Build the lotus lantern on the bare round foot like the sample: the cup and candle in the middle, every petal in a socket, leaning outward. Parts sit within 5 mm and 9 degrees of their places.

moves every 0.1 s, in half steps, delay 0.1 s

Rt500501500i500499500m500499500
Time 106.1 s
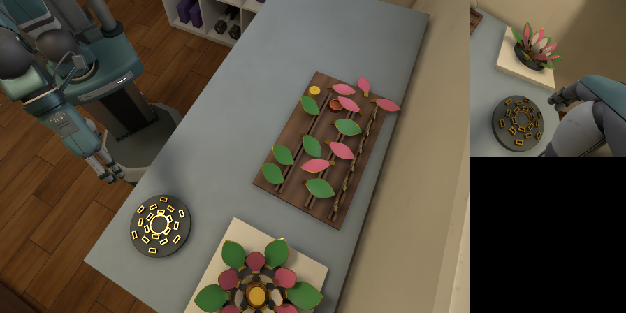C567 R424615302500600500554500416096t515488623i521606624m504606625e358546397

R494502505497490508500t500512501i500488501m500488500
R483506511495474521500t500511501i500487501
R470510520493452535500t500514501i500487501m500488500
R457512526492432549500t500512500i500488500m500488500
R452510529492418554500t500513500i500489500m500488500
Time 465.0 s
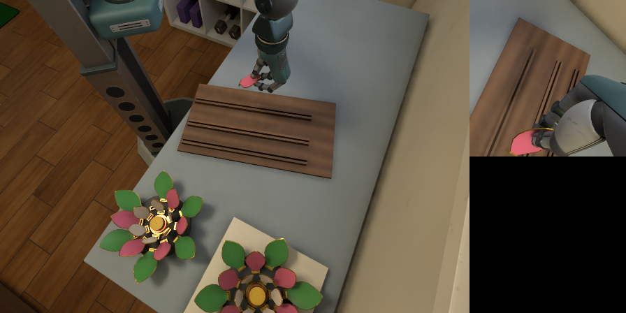C567 R508620356453580537563560451000t515537625i521550625m504555625e456513396

R442498462500604500500
R443498460500604500500
R443498455500604500500
R440500450500604500500
R439502446500604500500
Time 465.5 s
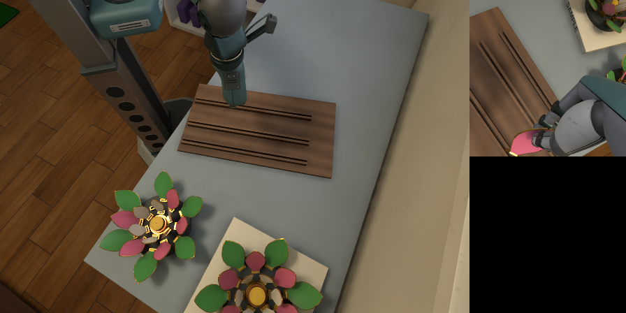C567 R495619345504580560496560420000t515537625i521550625m504555625e446508393

R435500443500604500500
R430500442500604500500
R426504439500604500500
R421506439500604500500
R417506439500604500500
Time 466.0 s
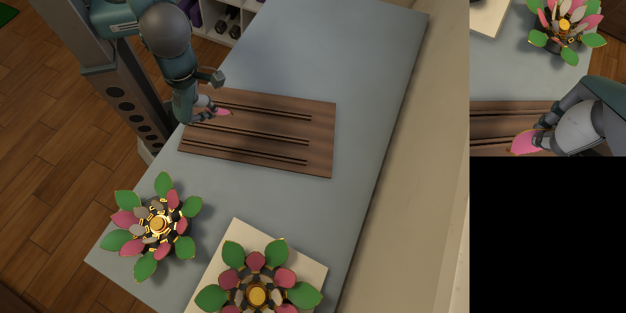C567 R478620329551580531432560458000t515537625i521550625m504555625e437506390

R411508440500604500500
R407512442500604500500
R404518444500604500500
R402520449500604500500
R402526454500600500500
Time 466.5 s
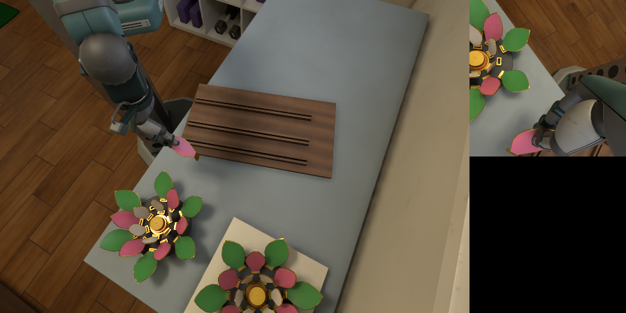C567 R454623311555580476427560531000t515537625i521550625m504555625e429508385

R407532460500594500500
R416542467500584500500
R426550475500572500500
R448556482500552500500
R468560490500532500500
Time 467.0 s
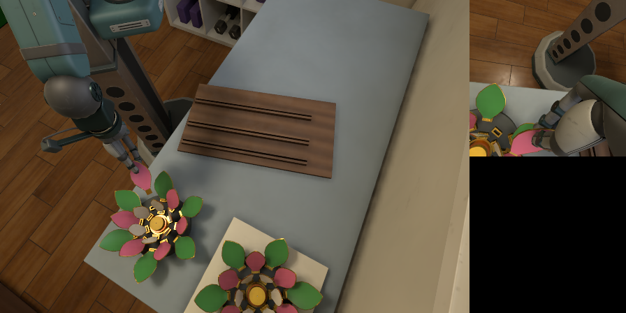C567 R430633300523580445469560574000t515537625i521550625m504555625e422513375

R488558495500514500500
R497550495
R503536492
R504526491500500500500
R504520491
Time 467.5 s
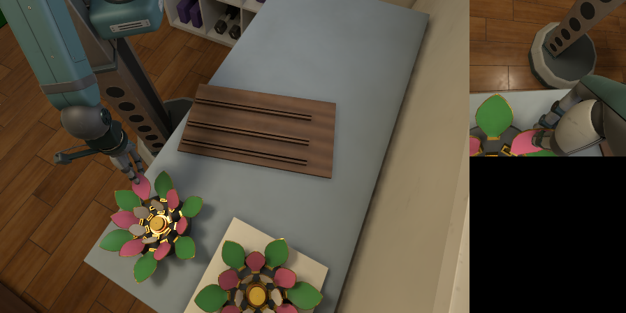C567 R428646298518580443476560577000t515537625i521550625m504555625e422521367

R503518492
R502510495
R501504497
hold
hold
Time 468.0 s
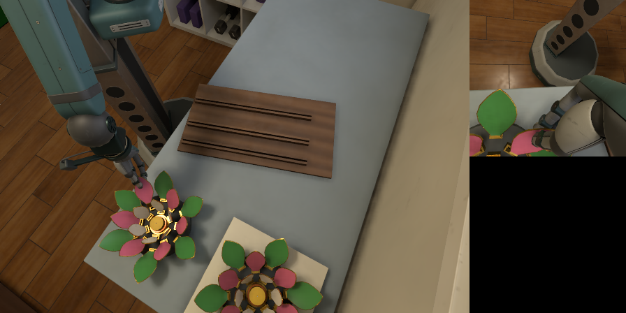C567 R428650296518580443476560577000t515537625i521550625m504555625e422524364

R500500500
R503504501
R503506501
R503506501
R503506501
R502508499
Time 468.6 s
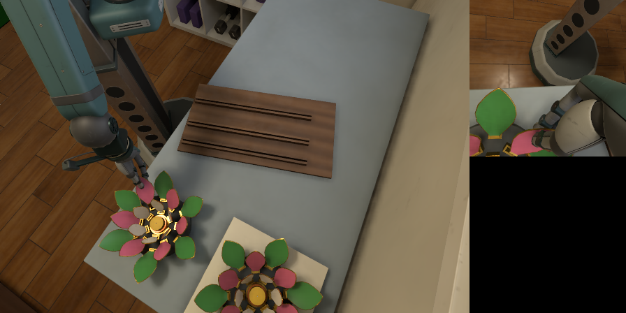C567 R429651296518580443476560577000t515537625i521550625m504555625e423525364

R501510497
R503508496
R502504495
R500498491
R497498486
